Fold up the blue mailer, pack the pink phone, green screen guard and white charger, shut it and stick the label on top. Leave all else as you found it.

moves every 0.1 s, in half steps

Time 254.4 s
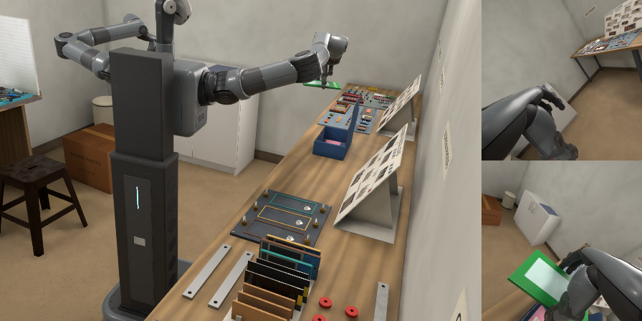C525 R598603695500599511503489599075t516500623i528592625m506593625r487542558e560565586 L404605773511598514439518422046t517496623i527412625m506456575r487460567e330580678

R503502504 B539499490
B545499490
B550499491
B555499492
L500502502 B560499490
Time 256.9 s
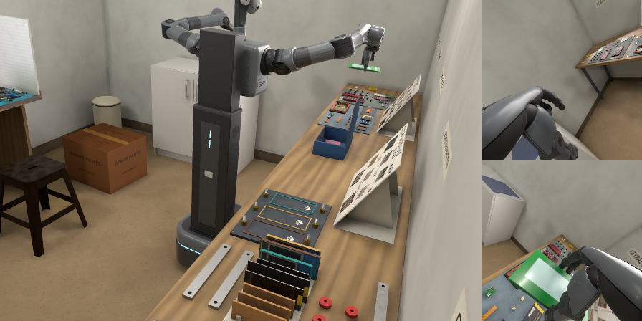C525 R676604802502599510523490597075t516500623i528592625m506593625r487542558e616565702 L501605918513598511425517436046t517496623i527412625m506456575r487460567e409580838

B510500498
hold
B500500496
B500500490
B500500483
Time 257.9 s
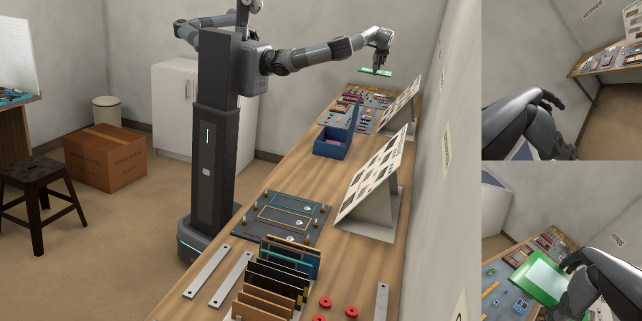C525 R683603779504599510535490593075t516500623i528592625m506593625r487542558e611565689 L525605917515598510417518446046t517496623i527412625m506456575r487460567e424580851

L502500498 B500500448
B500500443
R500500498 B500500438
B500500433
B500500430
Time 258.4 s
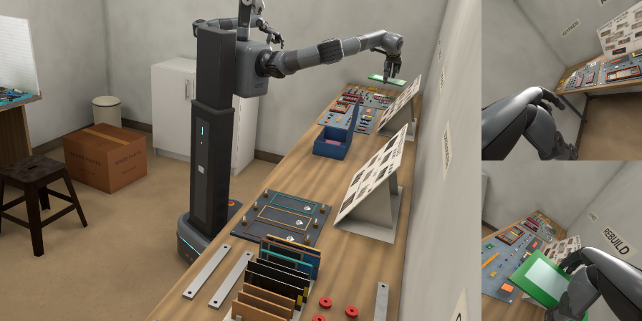C525 R686603733506599508557490581075t516500623i528592625m506593625r487542558e596565666 L566605905517598506407518468046t517496623i527412625m506456575r487460567e449580865

R500498498 L502498500 B500500426
B500500423
B500500420
B500500418
R498500498 L498500498 B500500416
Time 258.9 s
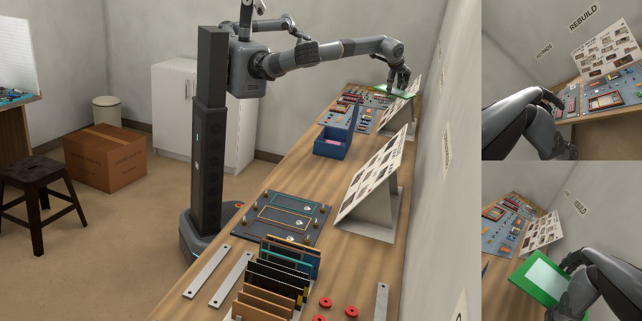C525 R676603685508599507576490564075t516500623i528592625m506593625r487542558e569565641 L606605882518598501402518494046t517496623i527412625m506456575r487460567e486580875

B500500414
B500500413
B500500414
B500500414
B500500415
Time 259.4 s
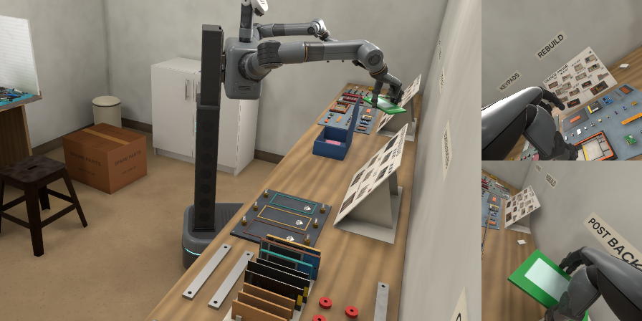C525 R644603627510599504594490533075t516500623i528592625m506593625r487542558e533564625 L647605836517598495406518528046t517496623i527412625m506456575r487460567e528580872

B500500416
B500500418
B500500420
B500500423
B500500427
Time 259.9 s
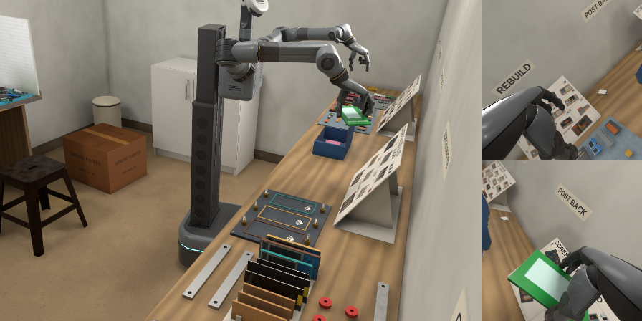C525 R603603589510599501599490504075t516500623i528592625m506593625r487542558e495564620 L668605788515598490418518555046t517496623i527412625m506456575r487460567e565580858

B500500430
R500498502 B500500434
B500500439
B500500445
L500500502 B500500450
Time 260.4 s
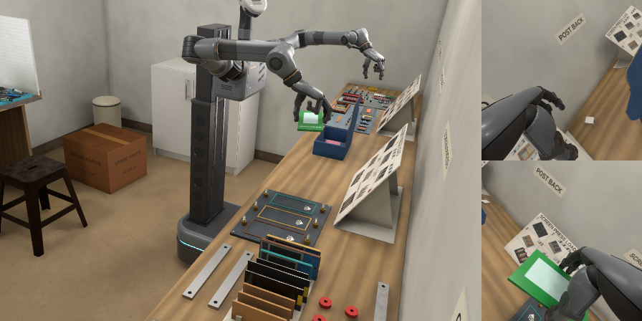C525 R564603569510599498598490481075t516500623i528592625m506593625r487542558e466564625 L673605748512598487433518572046t517496623i527412625m506456575r487460567e590580838

B500500455
R502500502 L501500504 B500500460
B500500466
B500500473
B500500479
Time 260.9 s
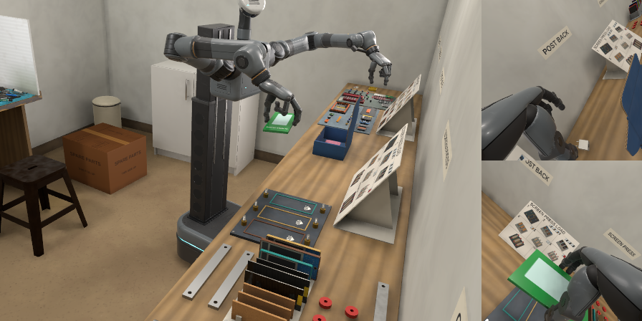C525 R542603563510599497594490469075t516500623i528592625m506593625r487542558e449565630 L672605726510598486443518580046t517496623i527412625m506456575r487460567e602580825

R502498502 L500500502 B500500485
R504498501 L501500504 B500500491
hold
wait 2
Li500499500
Lt500503501i500495501m500500508
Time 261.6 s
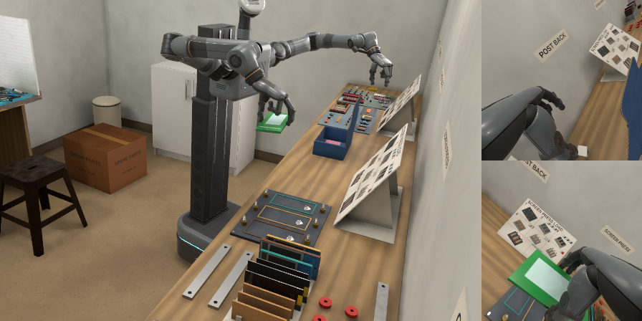C525 R537603562510599497593490466075t516500623i528592625m506593625r487542558e446565632 L672605721510598485445518582046t517496623i527412625m506456575r487460567e605580822

Lt500509501i501491501m500490529
Lt500514500i501486499m500463546
Lt500513498i501490499m500440540
Li501492498m500453522
Lm500471503
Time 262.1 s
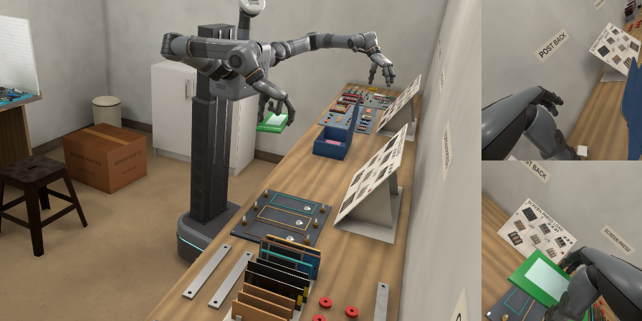C525 R537603562510599497593490466075t516500623i528592625m506593625r487542558e446565632 L672605721510598485445518582094t516511622i529396624m506406626r487460567e605580822

R498500500 Lm500487499
L500500498
Li500499500
hold
hold
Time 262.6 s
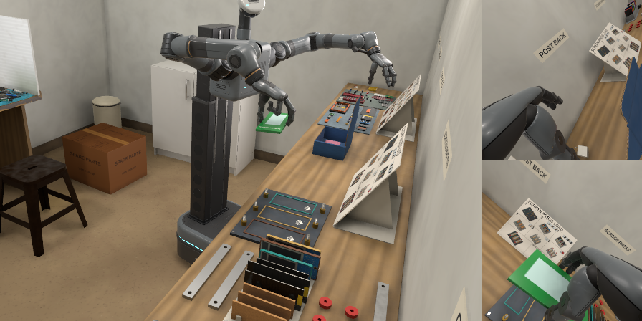C525 R537603562510599497593490466075t516500623i528592625m506593625r487542558e446565632 L672605721510598485445518582096t516512622i529394623m506393625r487460567e605580822

R503500506
R521510537
R542520571t499509501i500494500
R551526588500502502500
R553526589
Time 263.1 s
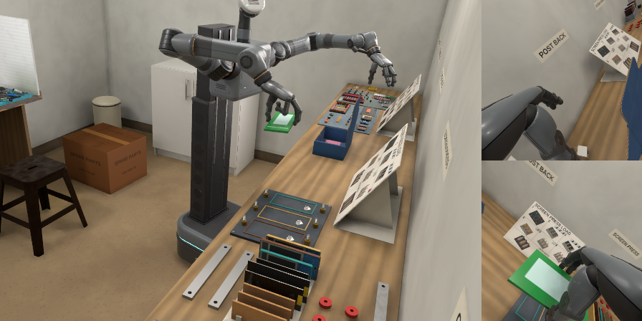C525 R546608577509600497593491465075t515500624i528592625m506593625r487542558e444562635 L672605721510598485445518582096t516512622i529395624m506393625r487460567e605580821

R553526587500500502500
R551526588t502509501i500494501 L502504500500502500500t500491502i500503501m500503500
R551528586500500502500 L520522495504510497500t500486502i499509501m500508500
R553528587 L539544492507516493500t500483501i499512501m500512500
R555526587 L549558489509520493500t500488500i499511500m500512500
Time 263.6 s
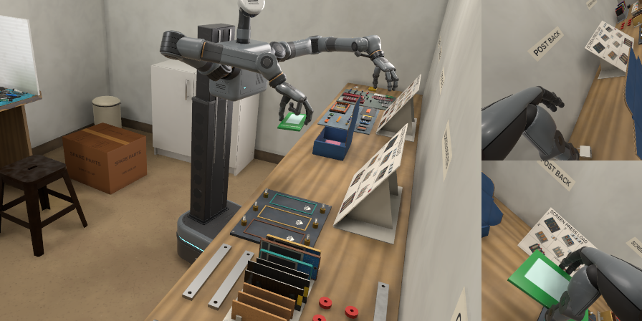C525 R558614598507600496593492465075t515501624i528592625m506593625r487542558e445563633 L676610721511599487451517586081t516500624i528404625m506400625r487460567e608584819

R555528587500500500500 L551560491509520493500t500497500i499509499m500512500
R553528587 L549556491509522491500t500497500i500503500m500506500
R551526586500502502500 L547554491509522491500i500504500m500505500
R551524586e558580451 L547554491509520491500t500495500i500501500m500501500
R553528587e569576458 L549558491509520491500t501491500i500504500m500503500r500500499
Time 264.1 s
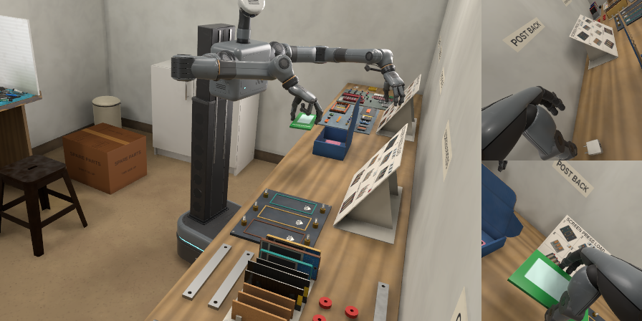C525 R573622624506600496593493464075t516501624i528592625m506593625r487542558e456581621 L691627718517598493473511596063t517492624i527413625m506411625r487460567e615594808

R553528589500500502500e582572464 L549556491509520491500t500499500i500502500m500503500r500500501
R553526587e591568473 L547556491509520491500t500495500i500503500m500504500r500500499
R551526588e596558482 L547554491509520491500t500504500i500500499m500501500r500500501
R551526588500500502500 L547554491509520491500i500499500
R551526588 L544556494509520493500i500499500
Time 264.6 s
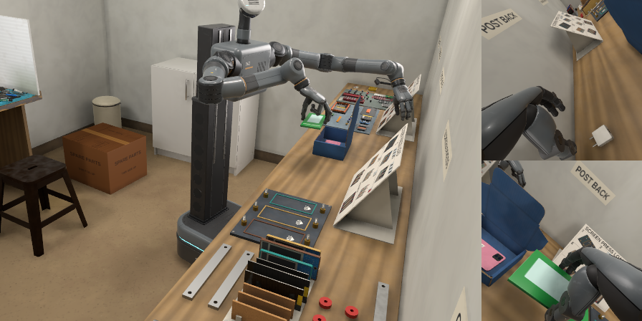C525 R587630648504600496593495464075t516501624i528592625m506593625r487542558e481598615 L704642716523597497492505600060t517491624i527414625m506414625r487460567e620601792

R553528587t502508501i500494500m499497500 L540558494507518493500
R553528587500500500500 L526554496505512493500
R551526588500500502500 L512550498
R549526588 L504548501
R549526588500500500500e595516541 L500544502
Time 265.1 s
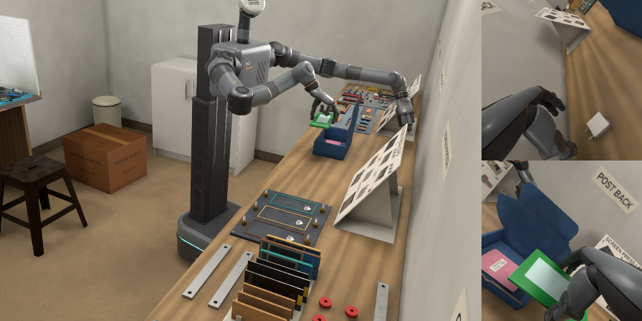C525 R601637672502600496593496463075t517500624i528592625m506592625r487542558e509608621 L709657715526597498500502600061t517492624i527414625m506414625r487460567e621605780

R551526588500502500500e591510546 L500528500
R551528586500502502500e589512554
R548534580e574514554
R544542570e560514552
R535554550e538518539
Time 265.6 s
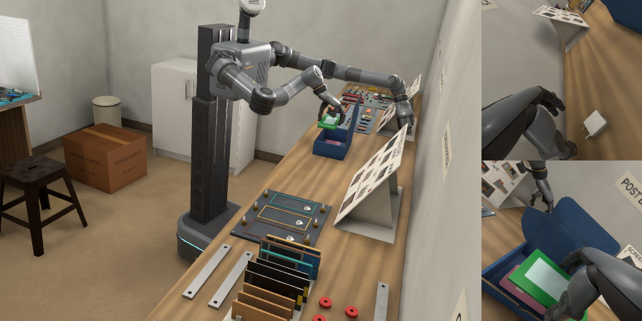C525 R613645692501600495593498462075t517500624i528592625m506592625r487542558e531611634 L709659715526596498500502600061t517492624i527414625m506414625r487460567e620607779

R526562529
R514542510
R502514502
hold
hold
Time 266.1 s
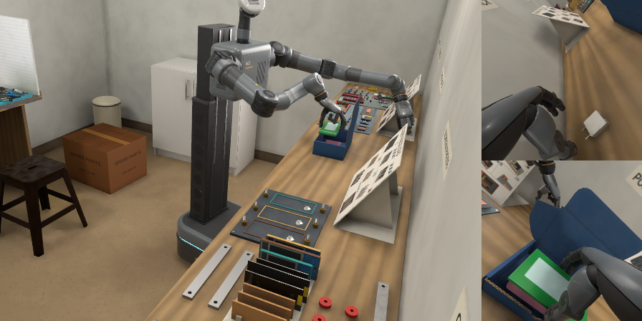C525 R617654696501600496593497462075t517500624i528592625m506592625r487542558e533614638 L709659715526596498500502600061t517492624i527414625m506414625r487460567e620607779

Rt500509500i500494500
hold
R500500498
R500498498
hold
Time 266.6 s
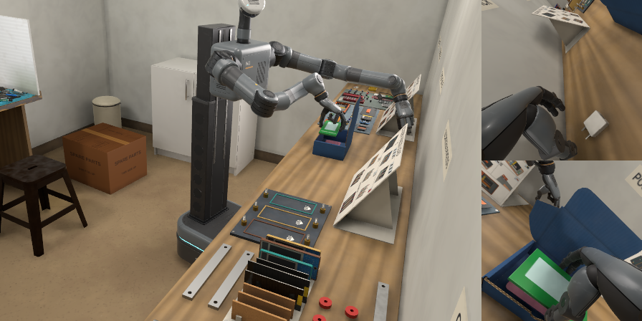C525 R617654696501600496593497463075t516500623i528592624m506592625r487542558e533614638 L709659715526596498500502600061t517492624i527414625m506414625r487460567e620607779

hold
hold
R514522496
R525544492
R521550493
R510544497
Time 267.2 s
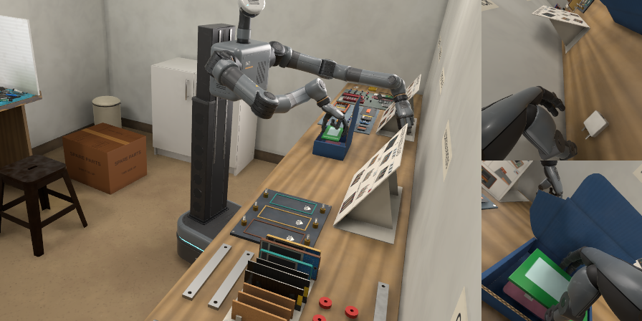C525 R621661695501600496593498463075t516500623i528592624m506592625r487542558e533617640 L709659715526596498500502600061t517492624i527414625m506414625r487460567e620607779

R502544500498500500500
R500546500
R500544500e497512505
R500540500e496510503
R500530500e496510503
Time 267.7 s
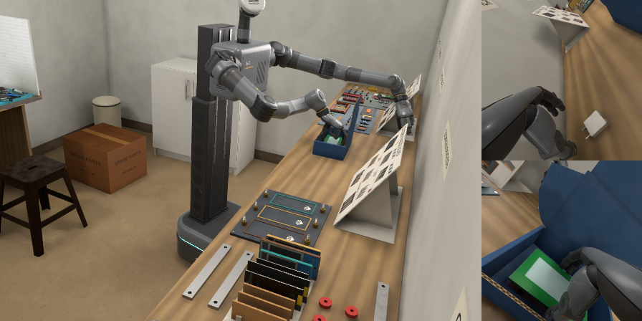C525 R621673695501600495593497463075t516500623i528592624m506592625r487542558e533621641 L709659715526596498500502600061t517492624i527414625m506414625r487460567e620607779

R498522500e496508503
R498510500
hold
hold
hold
hold
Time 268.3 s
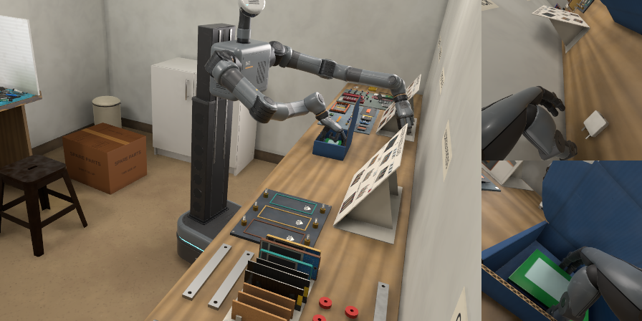C525 R621676695501600495593498463075t516500623i528592624m506593625r487542558e532622642 L709659715526596498500502600061t517492624i527414625m506414625r487460567e620607779

Rt501506501i500495501m499498500
Rt500502500i500498500m500499500
Rt500499500i500501500m500501500
Rt500499500
Rt500498500i500502500m500502500
Rt500498500i500503500m500503500
Rt500495500i501507500m500506500r500500501
R500500500t501497500i500505500m500504500r500499505
hold
Rr500499506
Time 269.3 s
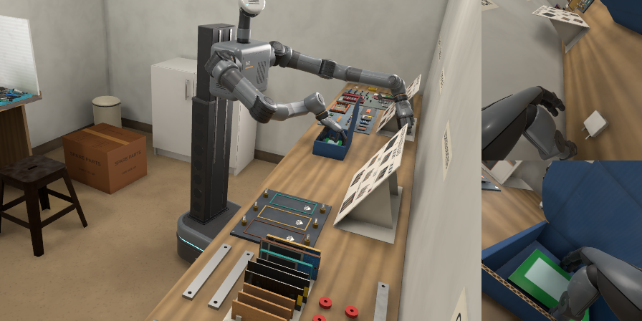C525 R621676695501600495593497463088t516494623i528599624m506599625r487541561e532622642 L709659715526596498500502600061t517492624i527414625m506414625r487460567e620607779

Rr500499505
Ri500499501
hold
Ri500499500r500500501
R500496500
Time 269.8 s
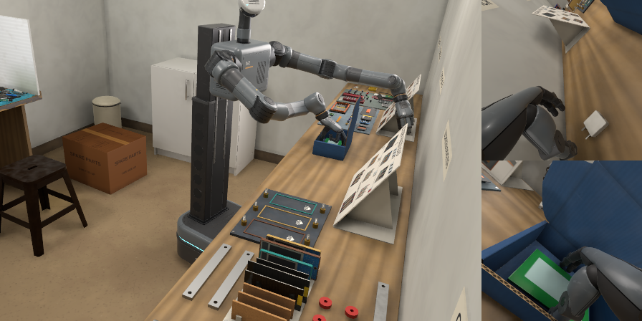C525 R621676695501600495593497463087t516495623i528598625m506599625r487540566e532622642 L709659715526596498500502600061t517492624i527414625m506414625r487460567e620607779

R500480500
R498462500 L496502501
R496444501 L482520501
R496432501 L468538501500498500500
R494420499e506466485 L466548501
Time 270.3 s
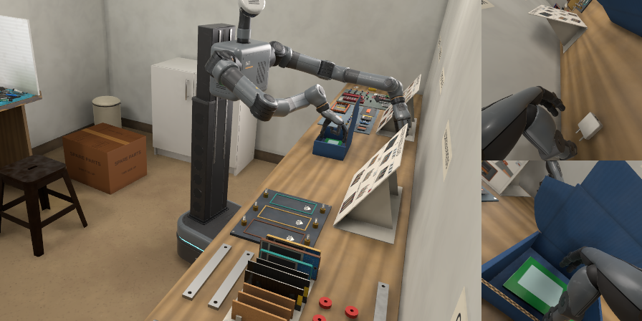C525 R621665695501600495593497463087t517495623i528598624m506599625r487540567e533618640 L706664715526596499499501600061t517492624i527414625m506414625r487460567e619609784

R487418494e501464482 L472548500e492518527
R480420471500500500500e483468468 L484546500
R472430445500498498500e464472457 L496540499
R465446424500498498500e442480446 L497534496
R460458415500498498500e429480443 L500522498t500498500i500503500m500503500
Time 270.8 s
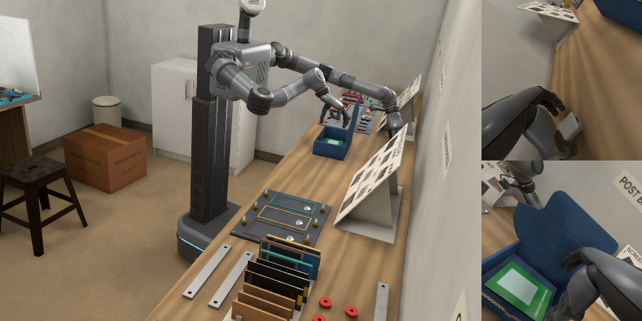C525 R615645684502600495593496464087t517495623i528598624m506599625r487540567e526610631 L702675715526596499499502600061t517492624i527414625m506414625r487460567e618614786

R459462411499498496500e422480447 L498516500t500492500i499508500m500508500
R459460411499498496500e419478453 L500510502t500488500i499512500m500512500
R461462411499498496500e417474459 L500506502t500489500i499512500m500512500
R461462413500496498500 Lt500490500i499512500m500512500
R461462413500496498500 L501504504t500490500i499512500m500512500
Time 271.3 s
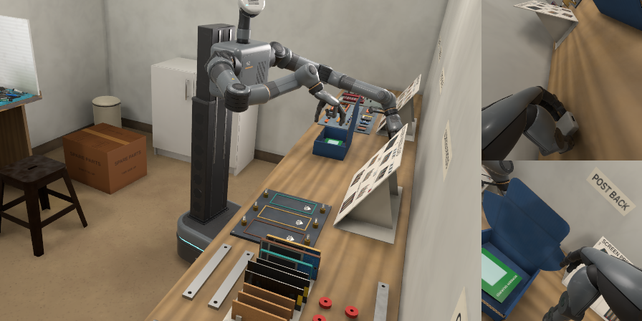C525 R604635660506600495594492466087t517495623i528598624m506599625r487540567e503604618 L702677715526596498499502600036t517480624i526427625m506428625r487460567e618615785

R461462413499498496500 Lt500490500i499506500m500505500
R461462411499498496500 Lt500499499i500502499m500501499
R461462411 Lt501493498i500503499m500503498r500500498
R463462410500498498500 Lt501489497i500506498m500507497r500500497
R463462410499496496500e420452503 Lt501487497i499507498
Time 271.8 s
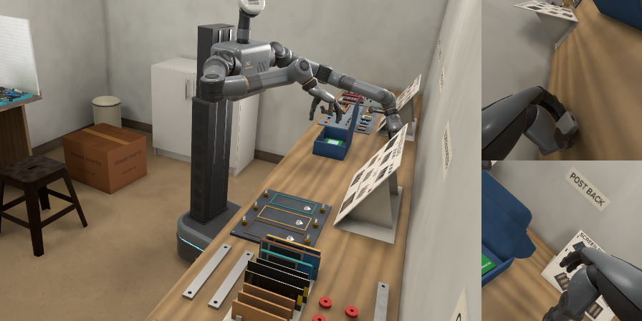C525 R593624635510599495594489469087t517495623i528598624m506599625r487540567e481595615 L702677715526596498499502600032t517478624i526430625m506430625r487460566e617615785

R461462411 Lt501486497i499509498m500508497r500500497
R459460409499498496500 L500504500m500508498r500500497
R459462411499498496500 Lr500500497
R461462411499498496500 Lr500500497
R461462411499498496500
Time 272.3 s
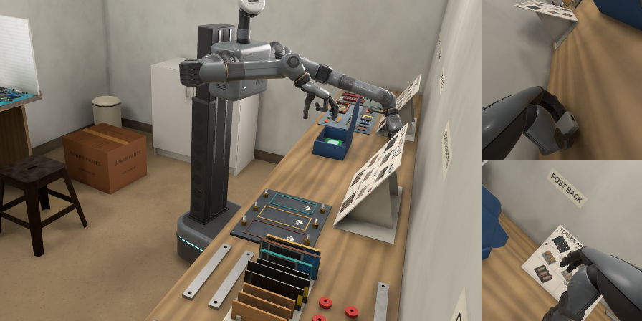C525 R583614611514599495595485471087t517495623i528598624m506599625r487540567e463583618 L702677715526596498499502600031t517478624i526431625m506431625r487460561e617615785

R461462411499498496500 Li499507499r500500497
R461462411500498498500
R464464416500498498500
R479478449500498498500 Lr500499498
R493494481
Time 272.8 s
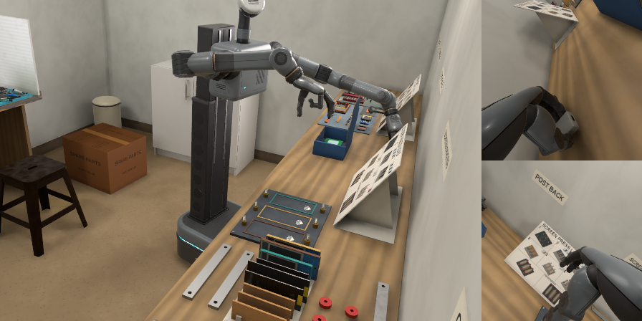C525 R574605590517598495595482473087t517495623i528598624m506599625r487540567e457577621 L702677715526596498499502600031t517478624i526431625m506431625r487460558e617615785

hold
R502500502 Lr500498499
hold
hold
hold
R502502502
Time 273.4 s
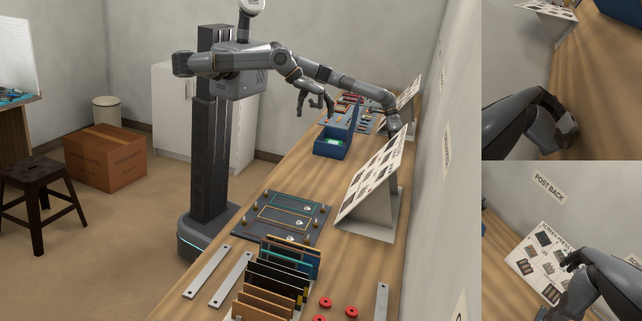C525 R573605589517598495595482473087t517495623i528598624m506599625r487540567e457577621 L702677715526596498499502600031t517479624i526431625m506431625r486457556e617615785

hold
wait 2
L500498502
L500490502
L500478500
L498464500t500488498i500506499m500506498
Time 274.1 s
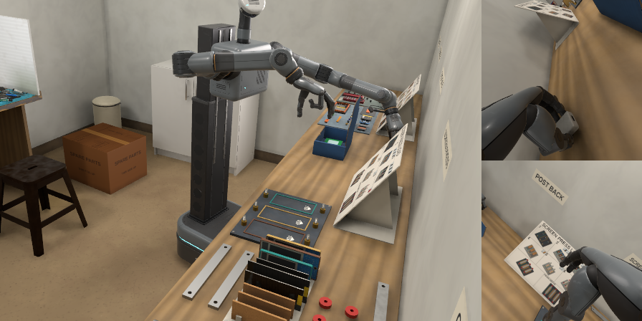C525 R574605589517598495595482473087t517495623i528598624m506599625r487540567e457578621 L702675715526596499499502600031t517478624i526431625m506431625r486457556e618614786

L490448503t500491498i500505499m500505498
L481434509t500490498
L466422519t501490498
L456418531
L450430549498506502500t501488498i500506499m500506498e479456582
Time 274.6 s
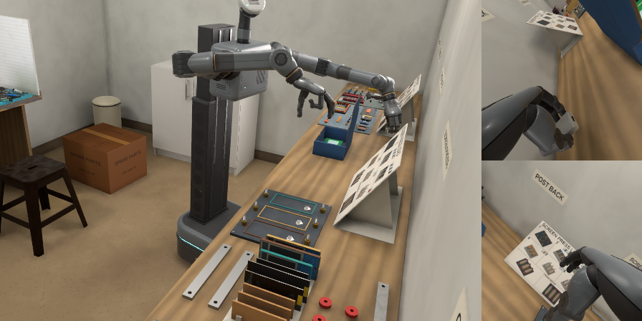C525 R574605589517598495595482473087t517495623i528598624m506599625r487540567e457578621 L695657719527596499499502600032t517479624i526431625m506431625r486457556e616607800

L449444568498512502500t501487497m500507498e473452583
L449456580500516502500t501485497i500507498
L450464586500518502500
L443468583500518502500t501486497
L432470572500518502500
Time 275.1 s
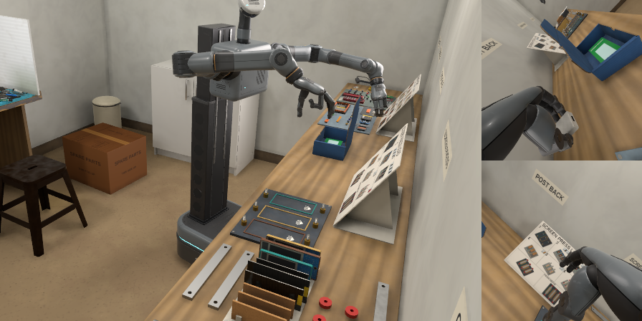C525 R574605590517598495595482473087t517495623i528598624m506599625r487540567e457578621 L681646739526596495512502599031t516479623i526431625m506431625r486457556e606593822

L417474552500516502500
L406480532500514502500
L398488508500512502500
L396496493500510502500
L398500480500510502500
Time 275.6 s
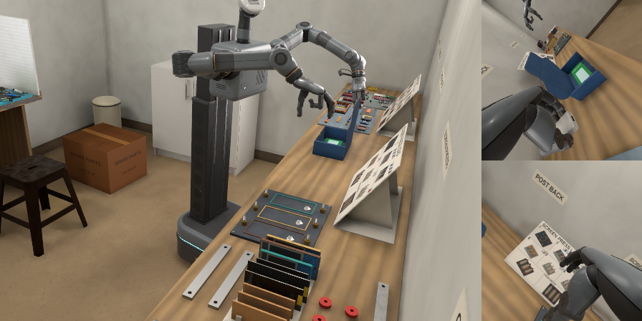C525 R574605590517598495595482473087t517495623i528598624m506599625r487540567e457578621 L655641746525596492524502597031t516479623i526431625m506431625r486457556e591566829

L401502470498510502500
L409502456498508502500
L419502443500508500500t502488498i500506499
L436506432500508500500t502490498i500505499m500506498
R502500500 L451506428498508502500
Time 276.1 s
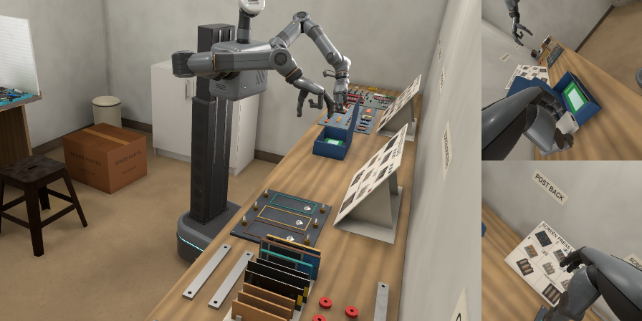C525 R573605590517598495595482473087t517495623i528598624m506599625r487540567e457578621 L632642733524597491532501595031t517479623i526431625m506431625r486457556e588558827

L462504429498506502500t501489498e551644531
L469504428498504500500e557676516
Re500498500 L472504419498504498500e558656480
L472514417498504498500
R497502496 L474528415500506498500
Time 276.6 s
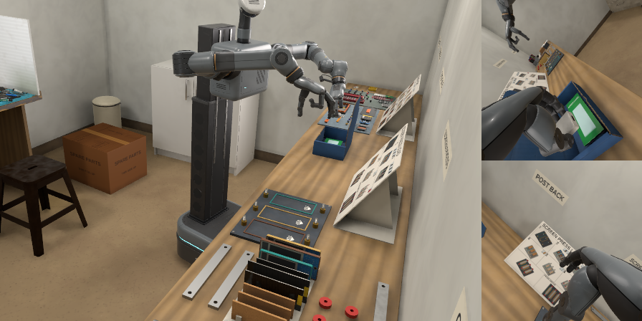C525 R574605590517598495595482473087t517495623i528598624m506599625r487540567e457578621 L624644712523597489536502593032t517479623i526431625m506431624r486457556e603596826

L486546431t501487498i500506499
R498500500 L500558456t501485497i500507498m500507498
L504540483498500500500
L502514498
R500498502 L501502504t500488498i500506499m500506498
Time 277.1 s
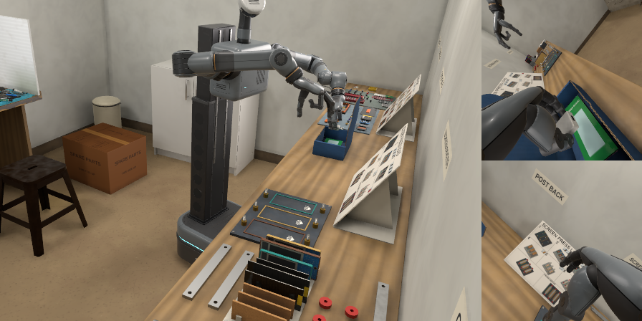C525 R574605590517598495595482473087t517495623i528598624m506599625r487540567e456577622 L622654701523597489538502592031t517479624i526431624m506431625r486457556e608609816

Lt500490498i500505499m500505498
L502502502
L510520501
L516540502m500505499
L514544500
